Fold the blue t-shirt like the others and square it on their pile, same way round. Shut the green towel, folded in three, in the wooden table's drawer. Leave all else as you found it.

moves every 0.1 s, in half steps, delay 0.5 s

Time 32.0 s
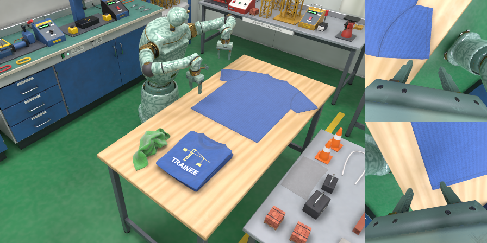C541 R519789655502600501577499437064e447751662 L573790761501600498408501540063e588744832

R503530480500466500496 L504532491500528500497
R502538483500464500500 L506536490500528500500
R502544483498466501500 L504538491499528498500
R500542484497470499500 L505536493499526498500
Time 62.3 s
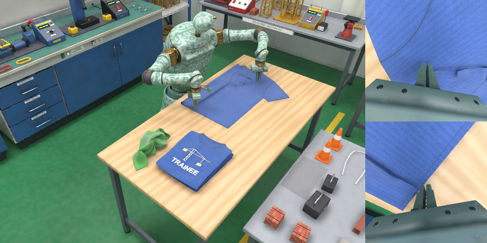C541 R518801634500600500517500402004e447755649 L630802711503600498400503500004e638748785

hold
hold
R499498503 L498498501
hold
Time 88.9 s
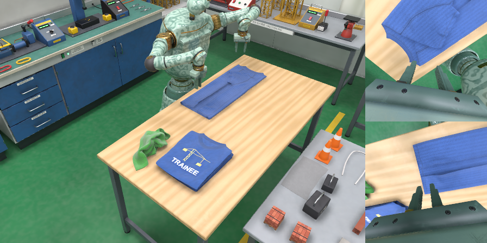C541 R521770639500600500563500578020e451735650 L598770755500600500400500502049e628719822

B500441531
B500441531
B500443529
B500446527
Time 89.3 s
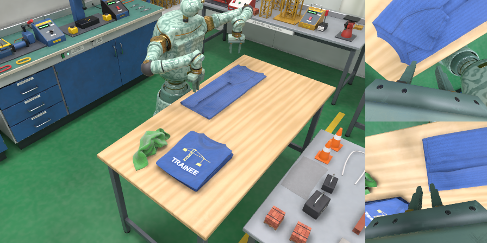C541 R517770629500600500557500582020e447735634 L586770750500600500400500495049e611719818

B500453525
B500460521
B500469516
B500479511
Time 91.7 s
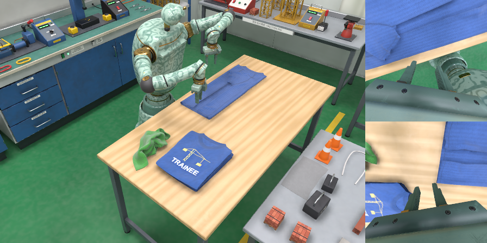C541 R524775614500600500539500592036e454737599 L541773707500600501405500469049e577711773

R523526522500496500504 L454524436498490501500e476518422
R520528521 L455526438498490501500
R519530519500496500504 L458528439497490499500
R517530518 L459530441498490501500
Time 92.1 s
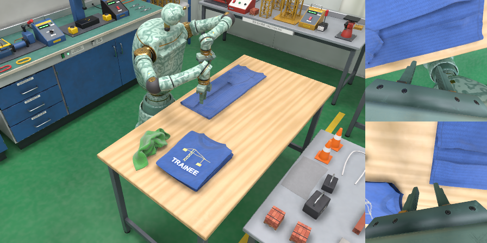C541 R530781620500600500537500593043e461740601 L530777693500600501407500462049e573710753

R515530515499498498500 L460532442498492501500
R514532513499498498500 L461534444500490500500
R513536511 L463536445499490498500
R512540509 L467542447
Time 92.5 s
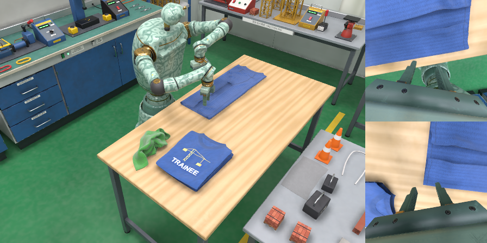C541 R534786623499600500535500594051e466744603 L522782681500600500410500456049e566713736

R509542509 L467550452498498501500
R507540508 L473554458
R506536506 L479554466
R503526505 L485542476
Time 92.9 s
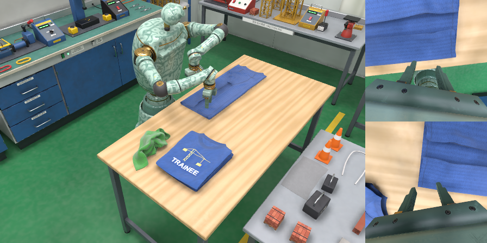C541 R538793626500600500534500594051e469749605 L513789669500600501413501450049e558717723

R501516502 L491528484
L496512493
hold
hold
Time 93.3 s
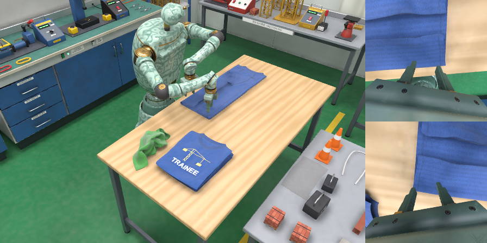C541 R539803628500600500534500594051e470754607 L507802660500600501414500450049e551726715

hold
hold
R499506503 L500506500
R499518503 L498518501
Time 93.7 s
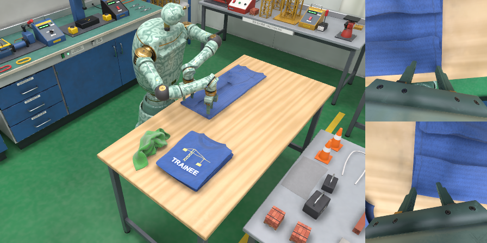C541 R540804628500600500534500594051e470756607 L506804658500600500414500450049e549729713

R500526500 L498526501
R500526500 L498526501
R498520501 L501520502
R498516501 L501514502
R500512500 L500510500
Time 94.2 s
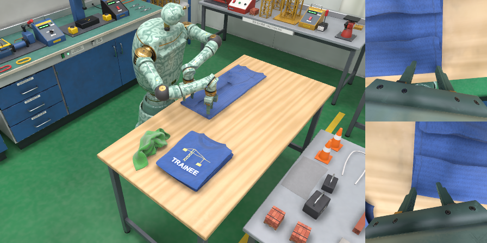C541 R540806628500600500534500594051e470757608 L506806658500600500414500450049e549730713

L500508500
hold
R498506501
hold
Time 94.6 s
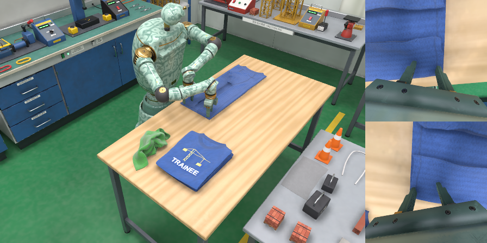C541 R540811628500600500534500594051e470760608 L506811658500600500414500450049e549733712

L500504500
R500504500
hold
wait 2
R499504503500500500490 L501504502500500500493
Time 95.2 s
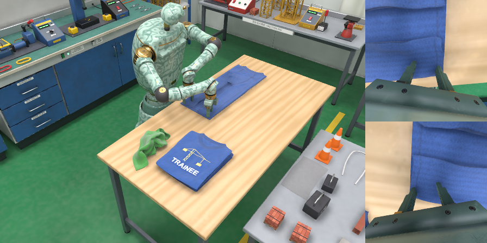C541 R540811628500600499534500594051e470760608 L506811658500600500414500450049e549733712

R500506504500500500490 L504504503
R501504506501500502496 L505504504500500500493
R501504506 L506504503
R501506506500500500492 L506504503502500499493
R502504508 L506504503
R502504508502500499494 L506504503500500500495
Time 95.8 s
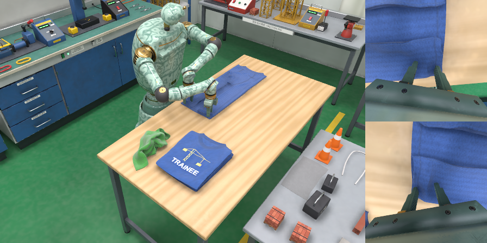C541 R540811628500600499534500594039e470760609 L506811658500600500414499450036e549733713

R502506508 L507504505
R501506506500500500493 L507504505502500499492
R501504506 L507504505
R501504506501500502494 L506504503499500498495
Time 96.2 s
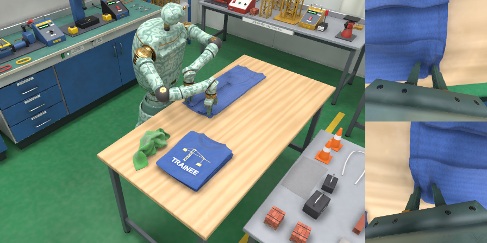C541 R540811629500600499534501594029e471760609 L507811659500600500414500450029e550733713

R502506508 L507504505
R502506508500500500495 L507504505500500500495
R502504508 L506504503
R502504508 L506506503502500499500
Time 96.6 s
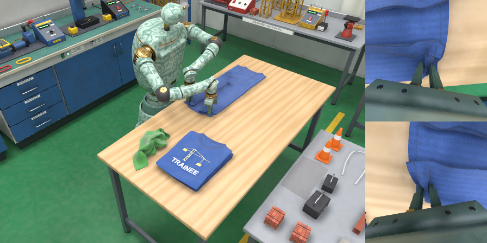C541 R541811631500600499534500594012e471760609 L508811660500600500414500450012e551733714

R502506508 L507504505
hold
hold
R499504503
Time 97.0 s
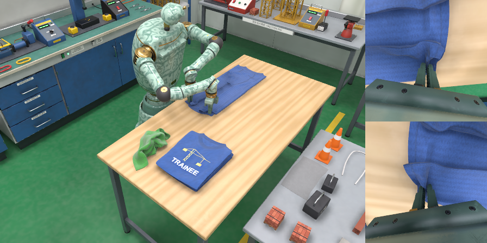C541 R541811632500600499534501594008e472760610 L509811660499600499413499450006e552733715

hold
L504506503
hold
hold
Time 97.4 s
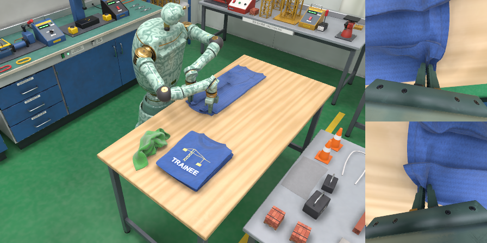C541 R541811632500600499534501594008e472760610 L510811660500600500413500450006e552733715

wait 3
L501504502
R501498502 L502498504
R502490504500502500500 L503490505500498500500
R504476507499504498500 L506476506499494498500
R506462511499506498500 L507462508498494496500
R508450511498506496500 L508452511498494496500
R509446513498508496500 L510446515498492496500
R512444514498510496500 L510444515498488496500
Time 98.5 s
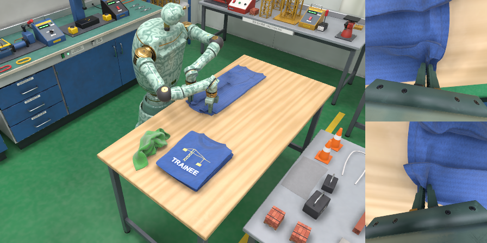C541 R542810633500600499535501594008e473759610 L510810661500600500414500449005e553732716

R513444516498512496500 L510444515496486497500
R513444516497514495500 L513444516495486496500
R514444517497516495500 L514446517495486496500
R514444517497516495500 L514446517496486497500
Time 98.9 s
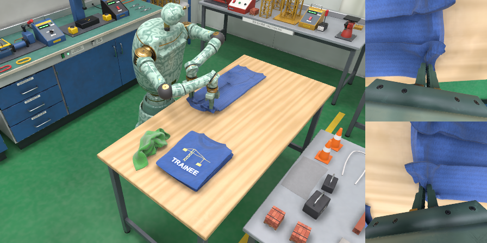C541 R543800635502600498539501592008e475753609 L513800663502600498417501445005e555724718

R514446517497514495500 L514446517496486497500
R515448519497514495500 L515448519495484496500
R516448521499516494500 L516450521495484496500
R516452521499516494500 L515454519496486497500
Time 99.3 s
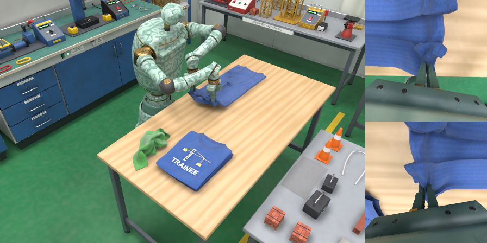C541 R547787638506600495550501587008e478745610 L516787667506600495424501435005e556713723

R515460519498512496500 L514460517498488496500
R511472512498510496500 L510472515499490498500
R507482508 L507482510
R502490504 L502492504500498500500
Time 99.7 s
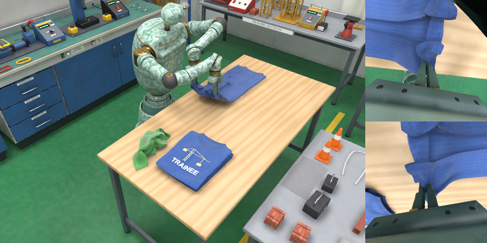C541 R550776642509599493559500581008e482736612 L519776671509599492431500427005e557704730

R501496502500502500500
hold
R498500501
hold
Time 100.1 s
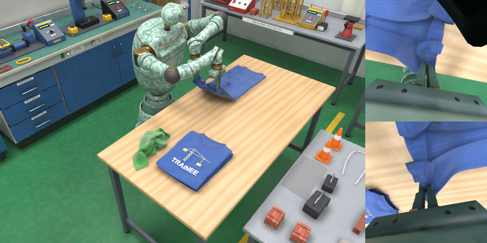C541 R552771645511599491564500577008e484731614 L521771673510599491436500423005e557698734

hold
hold
hold
hold
hold
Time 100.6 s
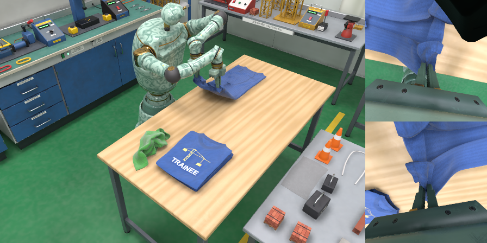C541 R552771645511599491564500577008e485730614 L521771673510599491436500423005e557698734

B501504500
B502513500
B503523500
B505533500
B506542500
B507550499
B508556499
B509561500
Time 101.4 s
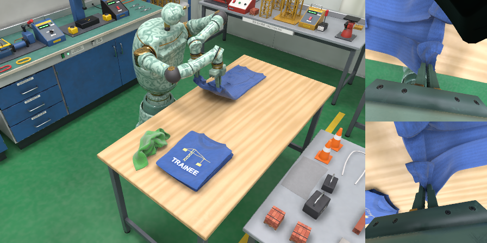C541 R556771648511599491564500577008e488730618 L524771676510599492436500423005e561698738

B510565500
B510568499
B510569499
B510569500
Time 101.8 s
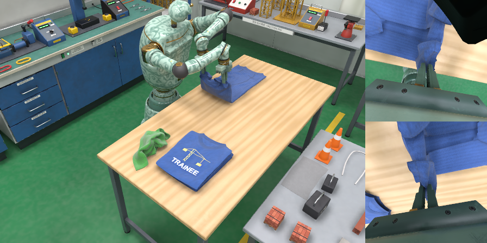C541 R567771661511599491564500577008e502730633 L536771689510599491436500423005e574698753

B510566500
B509562500
B509557500
B508551500
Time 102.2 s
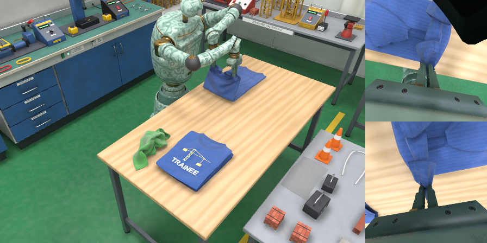C541 R586771682511599491564500576008e521730655 L555771710510599491436500423005e594698775

B506543500
B505534500
B504525499
B502515499
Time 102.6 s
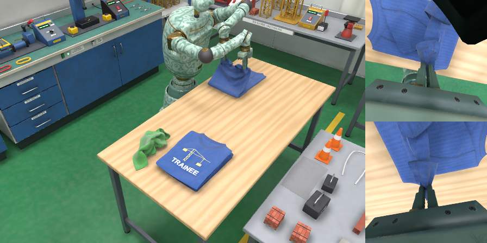C541 R607771705510599491564500576008e539730675 L576771733510599491436500423005e612698795

hold
hold
L497498499
hold
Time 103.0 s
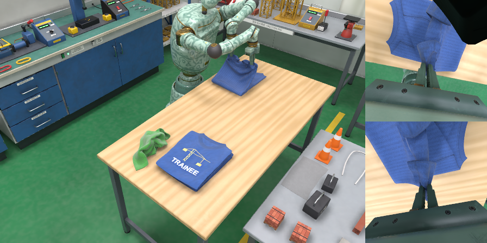C541 R617771716510599491564500576008e550730686 L586771744510599491436500424005e623698806

hold
hold
hold
hold
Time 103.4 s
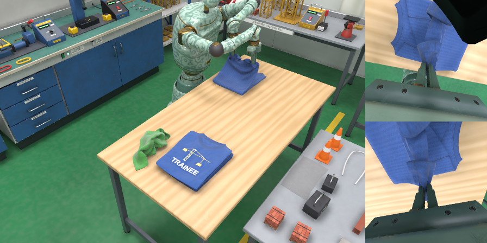C541 R618771717511599491565500576008e550730687 L587771745510599491435500424005e624698807

hold
hold
hold
hold
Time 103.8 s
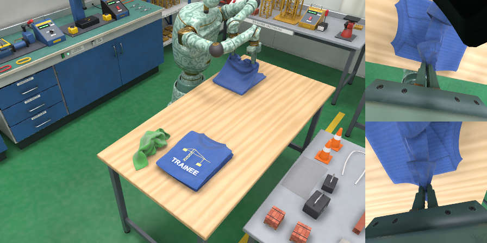C541 R618771717511599491565500576008e550730687 L587771746510599491435500424005e624698807

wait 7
R502504504500502500500 L502504504498498501500
R504510507499504503500 L504510507499496503500
R508518511498506505500 L508520511498494505500
R515526515498508505500 L513528516498492508500
R516536516497510506500 L518536517496490509500
R518540520498512508500 L519542519495488512500
R518542520498514508500 L518544520495486512500
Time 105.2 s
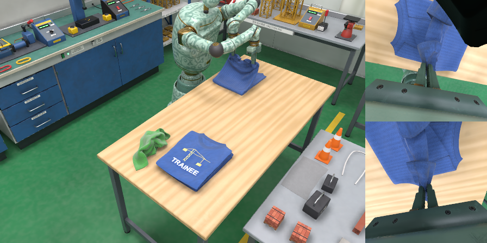C541 R619772718510599491566501575008e551731688 L588772746510599491437499423005e625699808

R517542518495514507500 L517542518495486512500
R516542516495514507500 L516542516495488512500
R516544516496514509500 L516544516496488514500
R516544516494514510500 L514544517496488514500
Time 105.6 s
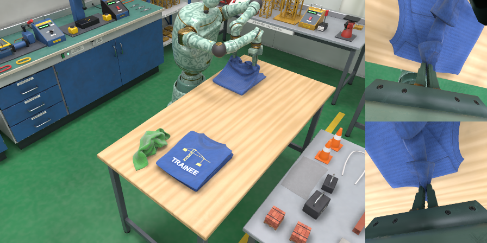C541 R622779721503599489570506571008e557733693 L592780749503599489442493419005e631704812

R515542515493514508500 L513540516496488514500
R512540514493514508500 L512538514495488512500
R511536512492514507500 L511536512495486512500
R507532510492512507500 L509532509495488512500
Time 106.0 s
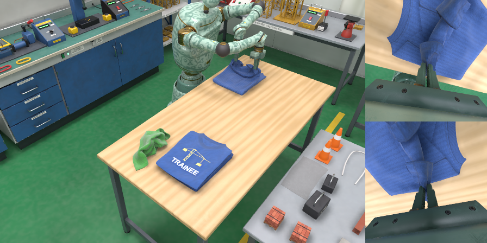C541 R626790725494599485578514562008e563736700 L596791753494599485453484413005e637713818

R507526508494512506500 L507526508497490511500
R504518507496508505500 L505518504498494508500
R502510504496504502500 L504510503497496504500
L501504502
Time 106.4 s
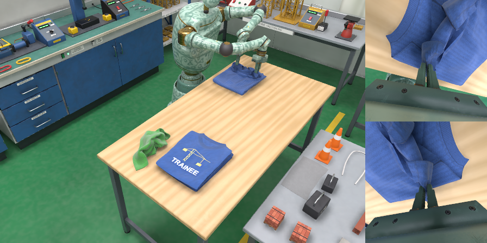C541 R629799728486597481582522553008e569740709 L598799756486597481463477410005e642721824

L498500501500498500500
hold
hold
hold
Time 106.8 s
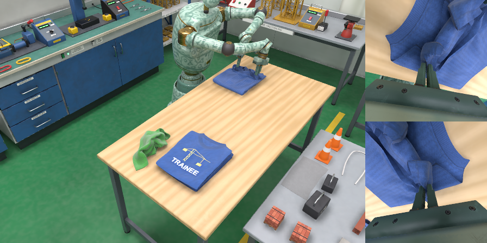C541 R630802729482596479584526548008e572742715 L599802757483596479468474409005e644726828

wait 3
R506502503500502500517 L500502509500500500517
R515506508500500500533 L503506519500500500535
R518506513 L506506524
R517504514500500500500 L508504523
R513500511 L510502518502502499500
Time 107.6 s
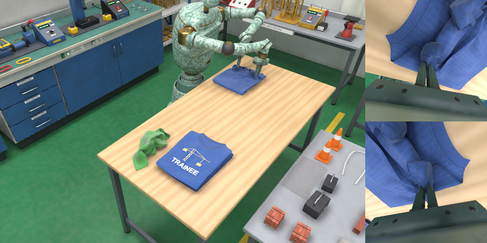C541 R630802729483596479584526548008e572742715 L599802757483596479469474409005e644726828

R511500512502496499500 L510500518502504499500
R517500518505492497500 L516500521503508496500
R522500524507490496500 L521500527505512493500
R524498528507488496500 L523498531506514490500
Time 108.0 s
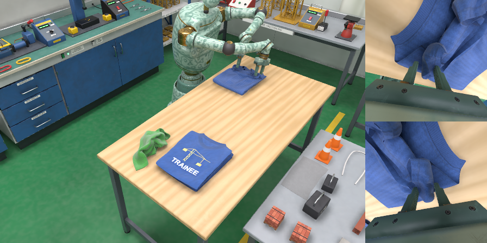C541 R633804731482596479584526548041e574744720 L600804761483596479469474409040e645727832

R521498527509486495500 L523498531506514490500
R518498524511484494500 L521498525506514490500
R515496519511484494500 L515496519507514492500
R509494513507486496500 L509492513505512493500
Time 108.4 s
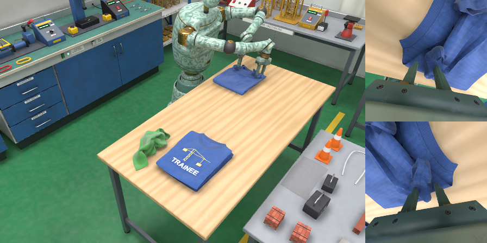C541 R637804734484597481583524551041e576744726 L604804765483597481464476410040e646726836

R502486508505490497500 L504486507503510494500
R496468502 L497466499
R491450496 L494448494502502499500
R489440492 L493438492
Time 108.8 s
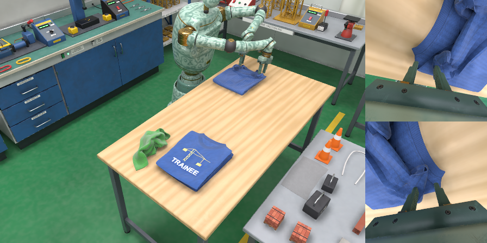C541 R642804739489599487576516563041e577745729 L609803771489599487452483414040e646724839

R486436492502500499497 L491438491500500500497
R486444487503496496500 L487446489503504496500
R485452485503492494496 L484454484504508491500
R482458480505490493500 L480460479503508489500
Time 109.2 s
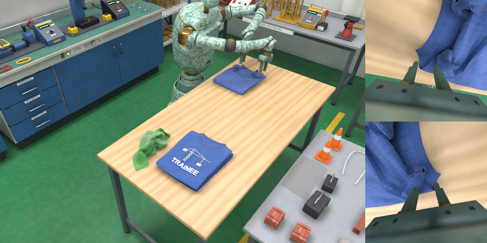C541 R641798740491599489574514566041e576742726 L609797771491599489448486416040e645719839

R478460476505490493500e475478445 L476462477504508491496
R475462470505490493500 L470462471504510491500
R473464467504492491496 L467466468504510491500
R473470467505492493500 L467472468504508491500
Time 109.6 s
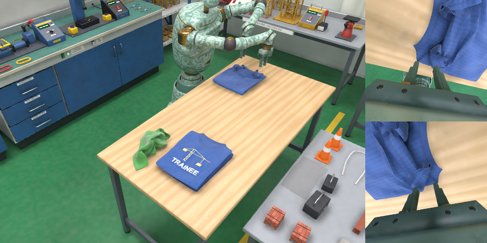C541 R639787738494599490572512568035e574736718 L607786769493599490446488417037e642710836

R477476469503492494500 L470478471502506492500
R481484478503494496500 L477484478502504495500
R488490486 L483490486501504497497
R494494494500498500500 L492494493501502497500
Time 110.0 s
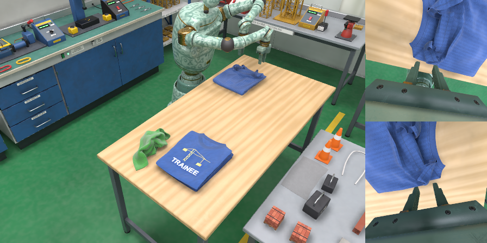C541 R635779732500600493568505573031e567732706 L602778764500600493440495420033e636703826

hold
hold
hold
hold
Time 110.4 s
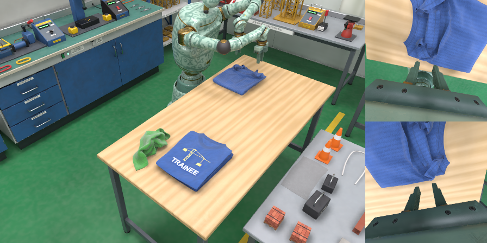C541 R630774727505600495564500577031e562732699 L596774758505600495436500423032e631699819

hold
R492510493502500499495 L493512492501500502496
R485526485504500500486 L488526482503500501487
R477544474505500502500 L479544466505500502500
R471558468507500501492 L472556456507500501492
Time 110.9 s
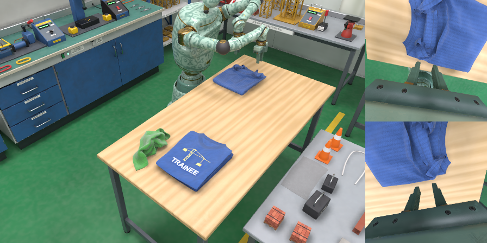C541 R630774726505600495564500577031e562732699 L596774757506600496436500423030e631698818

R468564463508500502500 L467562452507500501500
R467562464508500502500 L468560454505500502500
R474548473505500502500 L476550463505500502500e483546452
R482534483503500501500 L482534476
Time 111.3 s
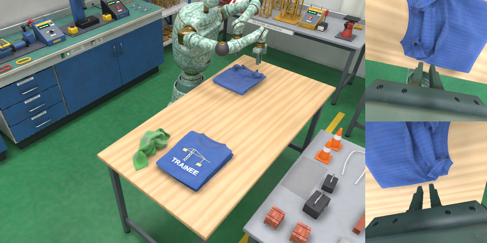C541 R626781722505600498564498577008e559736695 L593781752505600499436502423008e629701812

R491520491 L490522490501500502500
R497516499500500500503 L496516497500500500503
R502520504500500500503 L502520504500500500503
R503528505500500500496 L505528504498500501503
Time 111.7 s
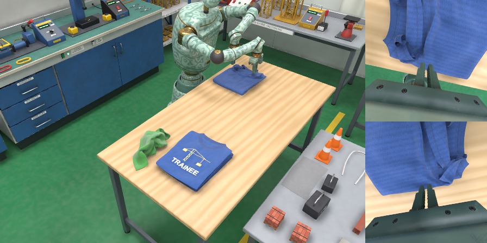C541 R621792716504600503564495577008e551745688 L587792744504600504436505423008e624711798

R505530509 L507532508498500501496
R508528511 L508530511
R512520514 L510522515
R514514517 L513514520
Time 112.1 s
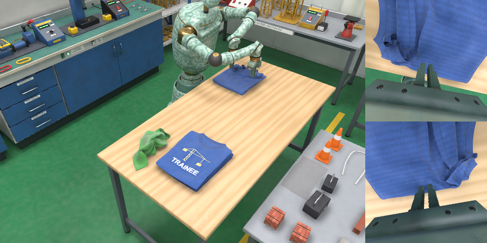C541 R620797715504600504564495577011e550749688 L586797743504600504436506424011e623714796

R520508524 L518508524
R523506526 L521506530
R525504530 L523504533
R524502528 L524502532
